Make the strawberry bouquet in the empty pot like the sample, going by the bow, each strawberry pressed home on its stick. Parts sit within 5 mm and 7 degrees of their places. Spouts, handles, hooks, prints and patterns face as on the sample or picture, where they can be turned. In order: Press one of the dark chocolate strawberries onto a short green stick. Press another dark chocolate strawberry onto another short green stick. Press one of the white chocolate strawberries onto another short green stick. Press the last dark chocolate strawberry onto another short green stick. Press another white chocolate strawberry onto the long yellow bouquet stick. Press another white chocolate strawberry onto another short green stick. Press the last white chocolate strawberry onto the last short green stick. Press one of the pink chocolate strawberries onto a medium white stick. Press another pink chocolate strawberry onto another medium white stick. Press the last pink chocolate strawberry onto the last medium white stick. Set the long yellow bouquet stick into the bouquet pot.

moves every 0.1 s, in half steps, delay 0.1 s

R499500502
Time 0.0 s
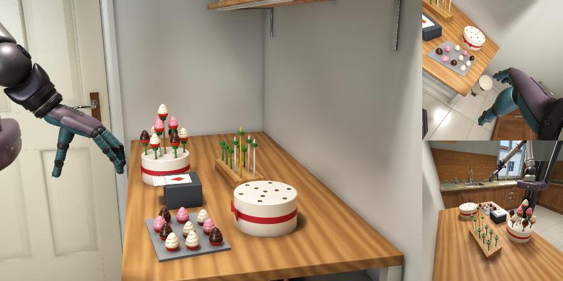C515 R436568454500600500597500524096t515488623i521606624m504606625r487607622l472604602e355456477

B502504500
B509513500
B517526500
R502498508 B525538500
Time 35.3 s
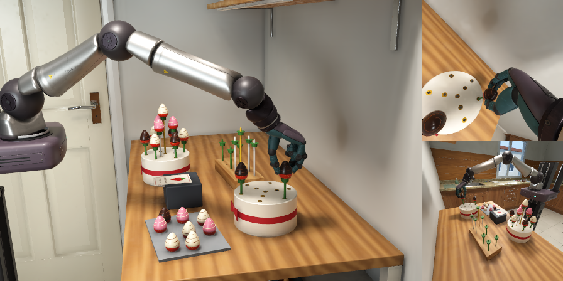C515 R543593518500600500593500536026t515526624i524566625m506567625r490543556l478541551e440510531

R496514502t500499500i500501500m500501500
R497506501t500497500i500503500m500503500
Rt500495500i500505500m500505500
Rt500492500i500510500m500509500r500498504l500500503
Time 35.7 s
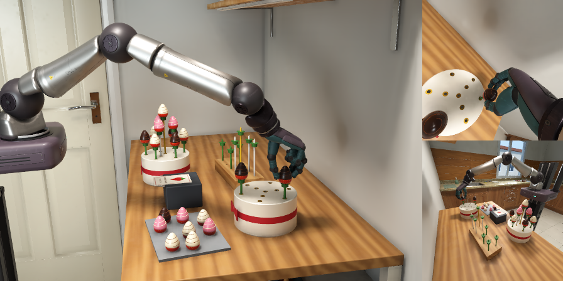C515 R543596518500600500593500536031t515523624i524568625m506569625r490543556l478541551e440512530

Rt500494500i500508500m500507500l500499503
Rt500497500r500498507l501498506
Ri500501500r500500504l500499503
Rr500500504
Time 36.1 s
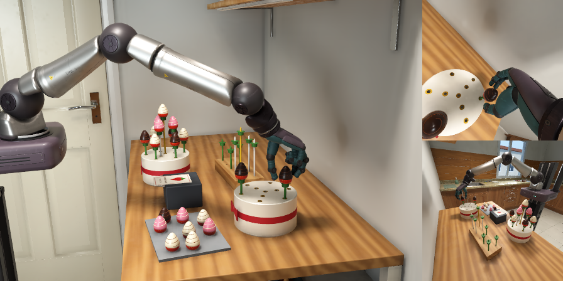C515 R543596518500600500593500536045t515517624i524577625m506577625r490541560l478540554e440512530

R497494501l500500502
R493472500500496500500r500500502
R485446497500492500500r500500502
R458424484500484500500l500500502
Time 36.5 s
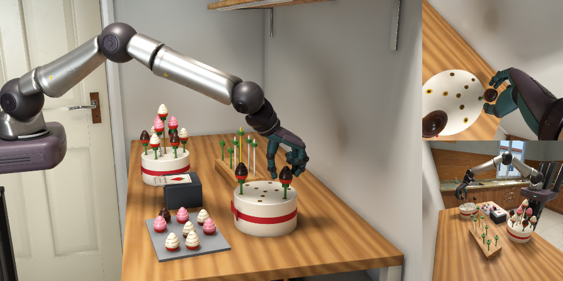C515 R543595518500600500593500537046t515517624i524577625m507577625r490541564l478540557e440511530

R427418473500480500500r500499501
R395436460500476500500l501500501
R373462453500476500500
R361496450500474500500
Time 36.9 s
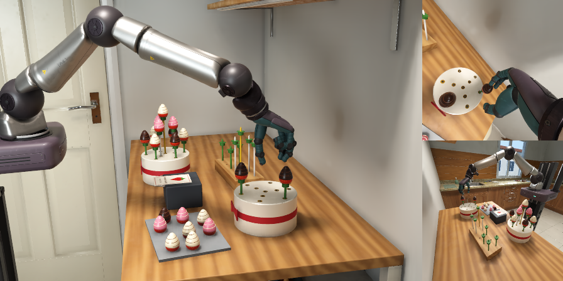C515 R532583514500600500589500546046t515517624i524577625m507577625r490540566l479540559e433502527

R358518447500474500500e430446454
R358536450502474501500
R363548451502474501500
R367562451502474501500
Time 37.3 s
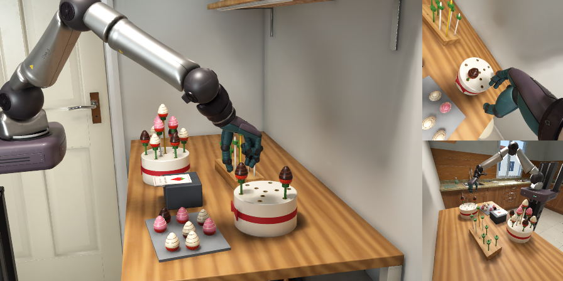C515 R511586506501600500581500558046t515517624i524577625m507577625r490540566l479540559e422492520

R375574454500474500500
R386590459500474500500
R400604466499474502500
R422612473499476502500
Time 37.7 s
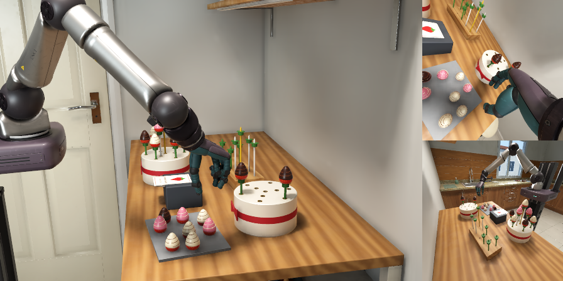C515 R492598498501600500573500569045t515517624i524577625m507577625r490540566l479540559e415491511

R443610482500478500500
R464594489500484500500
R480572494500488500500
R489544498
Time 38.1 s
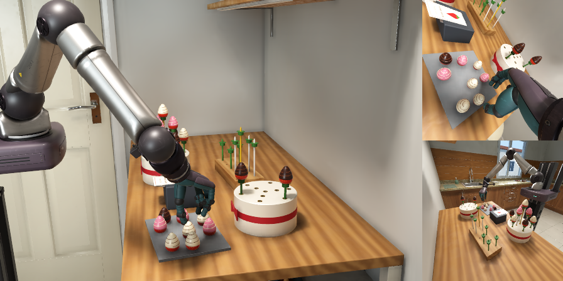C515 R483615495500600500564500576045t515517624i524577625m507577625r490540566l479540559e415499503

R494522501500496500500
hold
hold
hold
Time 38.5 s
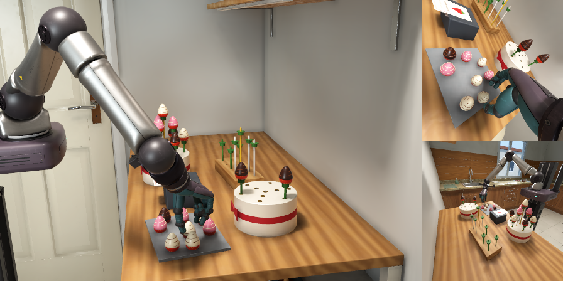C515 R483619495500600500563500578045t515517624i524577625m507577625r490540566l479540559e416502500

R499526502
R499552502e519536489
R497564501
R497556501t500506500i500494500m500494500
R496536502t500512500i500488500m500488500
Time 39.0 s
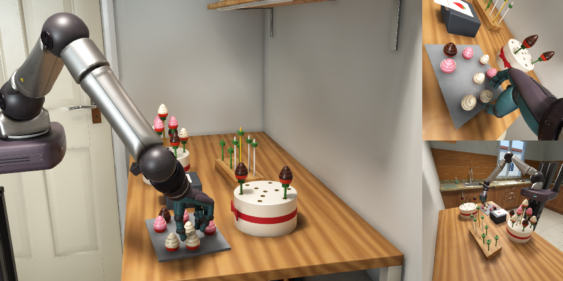C515 R483625495500600500563500578045t515517624i524577625m507577625r490540566l479540559e418507499

R496520502i500488500m500488500
Rt501500500i500499500m500499500
Rt501505499i499500499m500499499r500500499l500500499
Rt501512497i499497499m499496498r500500497l500500497
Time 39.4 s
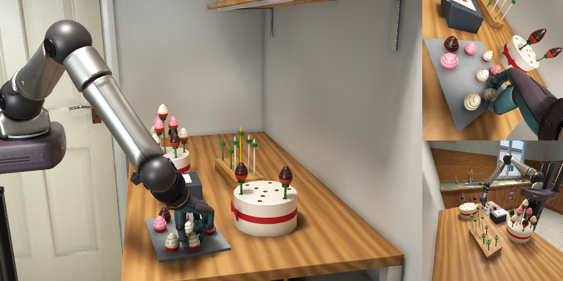C515 R483629495500600500563500578028t515524624i524567626m507568626r490540566l479540559e419510498

Rt501516496i499493498m499493498
R497500501r500500497
Rt500515496i499492498m500491497r500500497l501501498
Rl501501498
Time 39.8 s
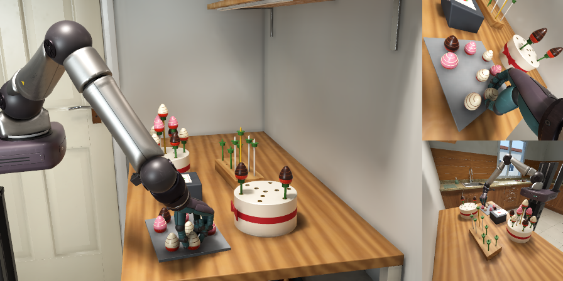C515 R483630495500600500563500578026t516526624i523567625m506568625r490540562l479540556e419510498

Rr500500497l500501498
R497496501m500492498r500500497l500500498
R498474503
R497444508r500501498l500500498
R494408524
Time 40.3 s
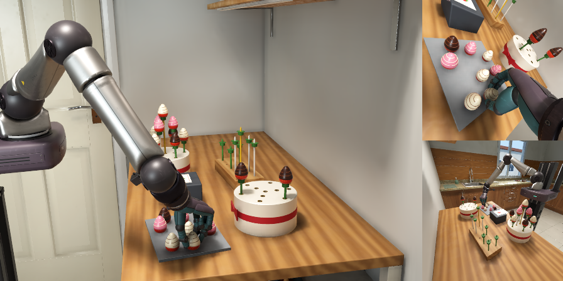C515 R483629495500600500563500578026t515526624i523567625m506568625r490540559l479541553e419509498

R487386546
R481382576r499501499l500501499
R476390599
R473408618
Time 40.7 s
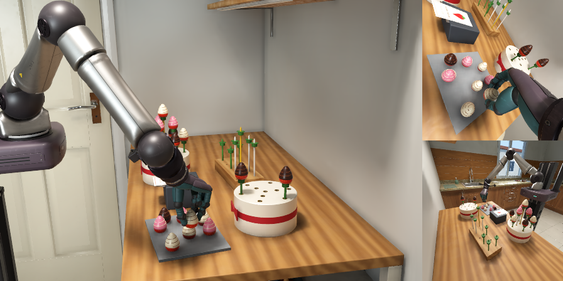C515 R482614500500600500563500578026t515526624i523567625m506568625r490541557l478541552e414497504

R471424632r500501499e464418577
R473440643e468430577
R475452648e475440575
R481464650e479452568
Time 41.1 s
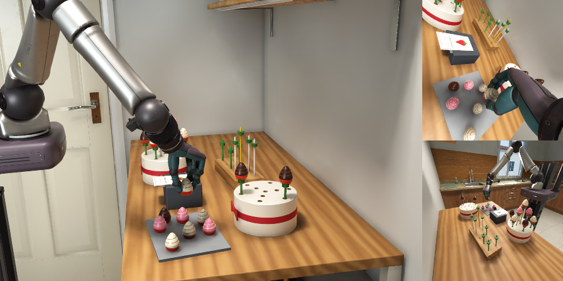C515 R478601520500600500563500578026t515526624i523567625m506568625r490542556l478542551e408484515

R486472653
R495482654
R503486655
R515490653
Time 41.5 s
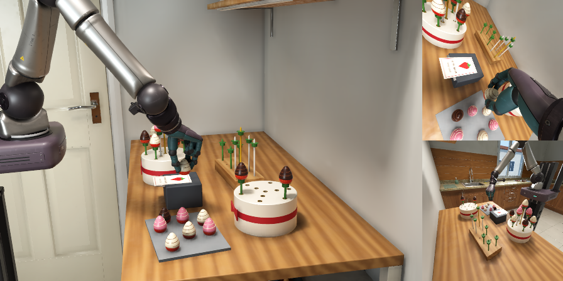C515 R476596543500600500563500578026t515526624i523567625m506568625r490542556l478542551e406477525

R525494652
R536496650
R544498648
R554498643
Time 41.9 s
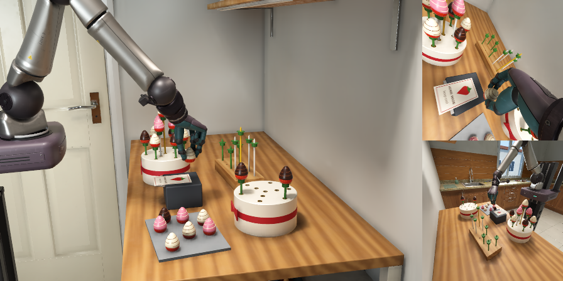C515 R480596567500600500563500578026t515526624i523567625m506568625r490542556l478542551e410476534

R563500641
R572500638
R577502634
R582502630e552544606
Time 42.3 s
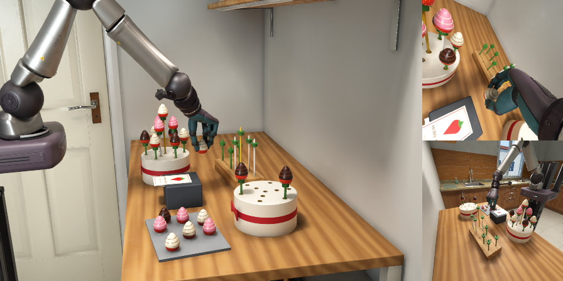C515 R489596589499600500563500578026t515526624i523567625m506568625r490542556l478542551e418480546

R585504625
R584504617t500515496m500492497r500501499
R578506604
R562510581
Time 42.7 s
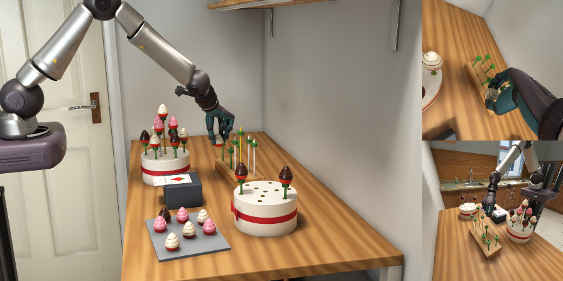C515 R501596606499600500563500578026t515526624i523567625m506568625r490542556l478542551e426487562

R544510557
R526508534
hold
hold
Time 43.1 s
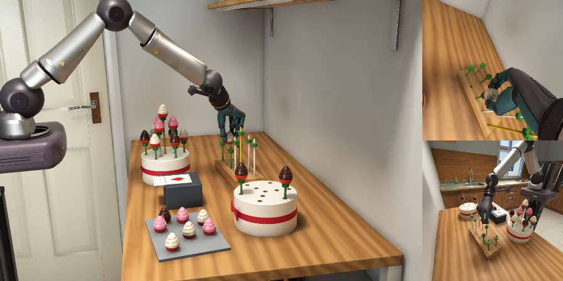C515 R511598619499600500563500578026t514526624i523567625m506568625r490543556l478542551e430494571

hold
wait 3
R498498496
R499500494
hold
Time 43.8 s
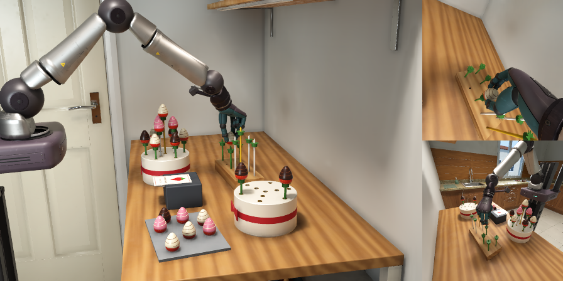C515 R512599620500600500563500578026t514526624i523567625m506568625r490543556l478542551e431494571

hold
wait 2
R497502498
R497510498
R497522498
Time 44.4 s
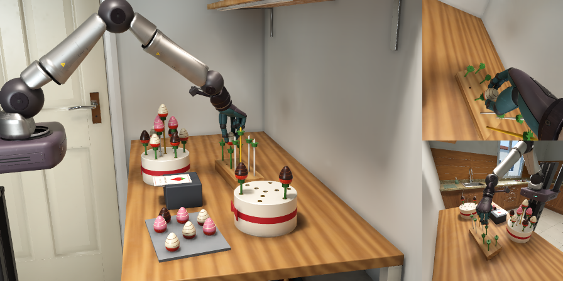C515 R512599620500600500563500578026t514526624i523567625m506568625r490543556l478542551e431494571

R498530499
R498534499
R498532499
hold
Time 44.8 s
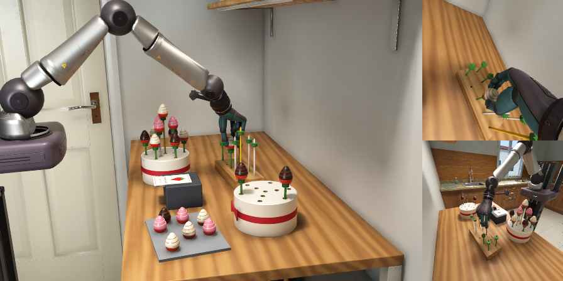C515 R512603620500600500563500578026t514526624i523567625m506568625r490543556l478542551e433496571

R497516498
hold
hold
hold
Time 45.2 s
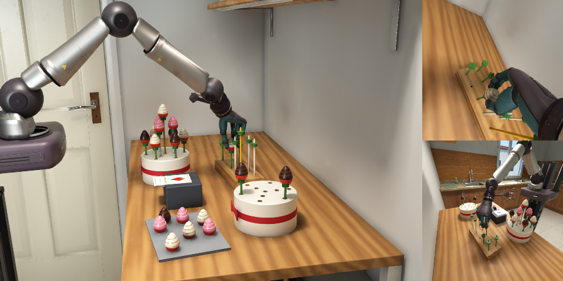C515 R512604620500600500563500578026t514526624i523566625m506568625r490543556l478542551e434497570

hold
R495486497
R495456497
R495414497
R494376491
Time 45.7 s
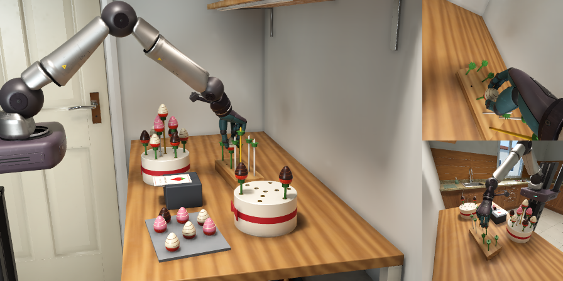C515 R512604620500600500563500578026t514526624i523566625m506568625r490543556l478542551e433497570

R484370463t502515496i499494499e439430491
R473386428
R465416393
R461442369
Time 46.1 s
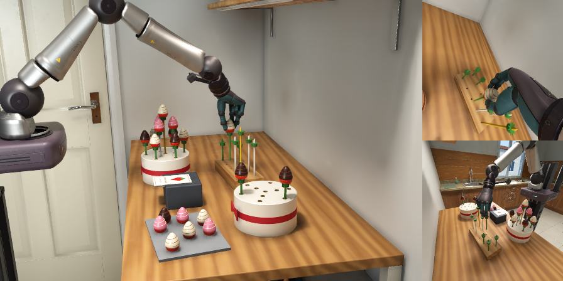C515 R511585616500600500563500578026t514526624i523567625m506568625r490543556l478542551e424486569

R463464356
R469478350
R483486348
R497492347
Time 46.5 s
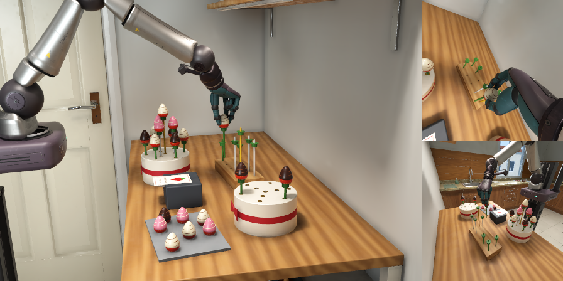C515 R506578598500600500563500578026t514526624i523567625m506568625r490543556l478542551e417479558

R514496347e508508443
R530498348e522520448
R546502353
R558504356
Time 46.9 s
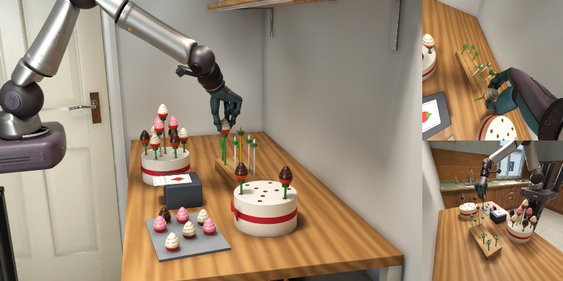C515 R506577572500600500563500578026t514526624i523567625m506568625r490543556l478542551e417478548

R564506370
R561508385
R549512410
R537514436
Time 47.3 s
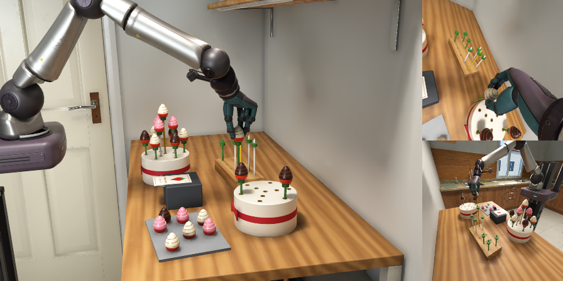C515 R516578551500600500562500578026t514526624i523567625m506568625r490543556l478542551e424486540

R521510464
hold
hold
hold
